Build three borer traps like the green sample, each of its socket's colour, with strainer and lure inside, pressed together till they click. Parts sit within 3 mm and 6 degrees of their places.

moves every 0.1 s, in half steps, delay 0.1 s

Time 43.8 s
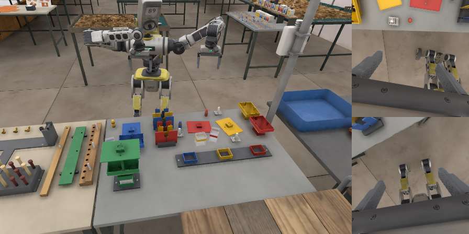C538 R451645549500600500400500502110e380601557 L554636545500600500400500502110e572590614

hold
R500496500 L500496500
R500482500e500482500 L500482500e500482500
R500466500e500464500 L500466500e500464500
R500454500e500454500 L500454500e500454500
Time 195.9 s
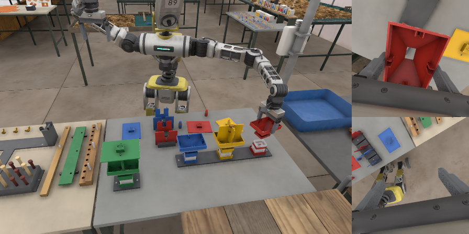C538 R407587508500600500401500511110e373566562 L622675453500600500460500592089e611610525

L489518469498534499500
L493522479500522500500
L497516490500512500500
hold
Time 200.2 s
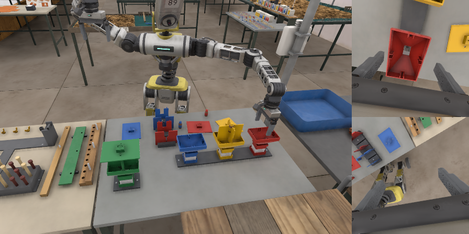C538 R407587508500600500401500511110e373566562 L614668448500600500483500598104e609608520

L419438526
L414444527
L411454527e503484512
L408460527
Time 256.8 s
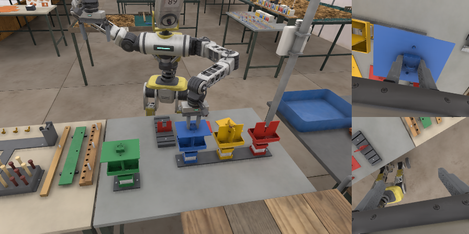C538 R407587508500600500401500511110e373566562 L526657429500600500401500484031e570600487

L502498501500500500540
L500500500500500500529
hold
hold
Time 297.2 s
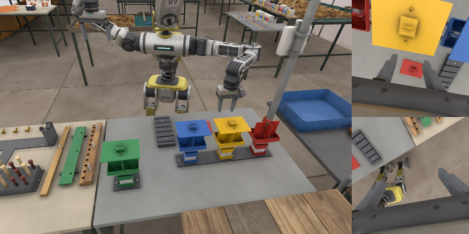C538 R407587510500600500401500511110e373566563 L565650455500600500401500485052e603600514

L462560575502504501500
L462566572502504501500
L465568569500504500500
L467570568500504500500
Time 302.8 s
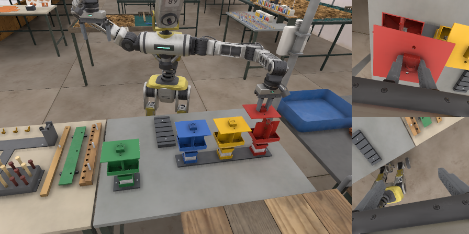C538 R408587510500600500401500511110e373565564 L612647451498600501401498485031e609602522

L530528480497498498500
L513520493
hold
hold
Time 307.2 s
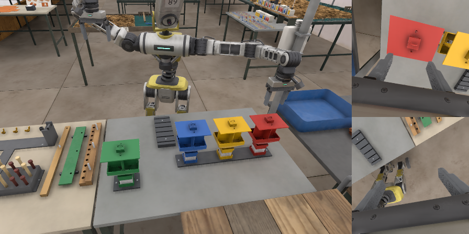C538 R407587510500600500401500511110e373566563 L621636453500600500401500484070e607598520

L507484556
L505490539
L501496518
hold
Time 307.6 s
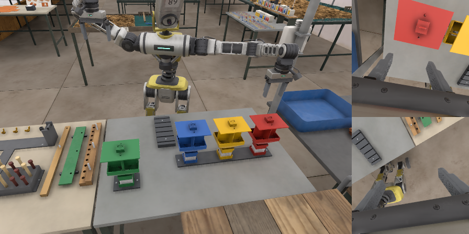C538 R408587510500600500401500511110e373566563 L622632463500600500401500484070e613600531

hold
hold
hold
hold
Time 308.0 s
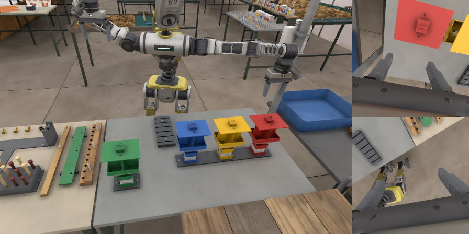C538 R408587510500600500401500511110e373566563 L622632464500600500401500484070e613600531

hold
hold
hold
hold
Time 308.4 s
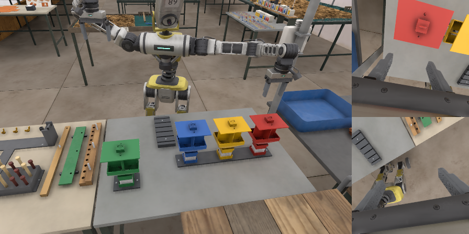C538 R408587510500600500401500511110e373566563 L622632463500600500401500484070e613600531

done
